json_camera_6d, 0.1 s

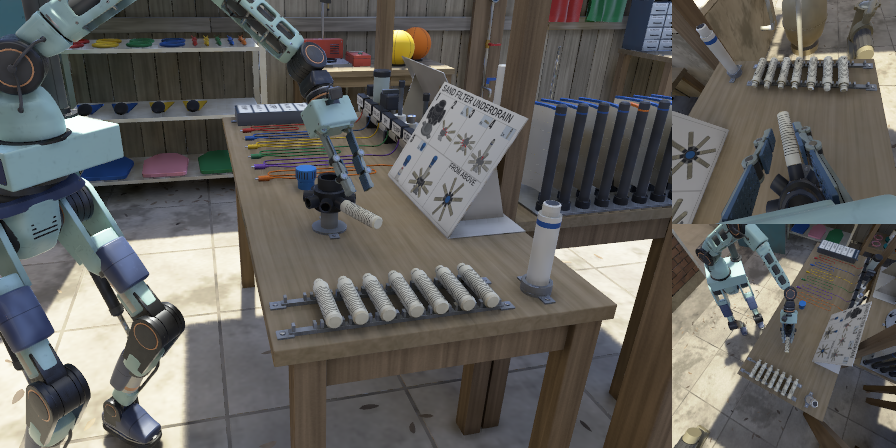R 42 -86 1127, 37 92 -14, -81 24 -54, 34. Base. Camera 534, 2 -91 -42
{"arm": {"position": [0.042, -0.086, 1.127], "rotation": [0.459, -0.316, -0.830, -0.807, 0.244, -0.539], "gripper": 0.034}, "base": [0.000, 0.000, 0.000]}

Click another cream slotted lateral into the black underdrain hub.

{"arm": {"position": [0.042, -0.086, 1.127], "rotation": [0.459, -0.316, -0.831, -0.807, 0.244, -0.538], "gripper": 0.034}, "base": [0.009, -0.010, 0.032]}
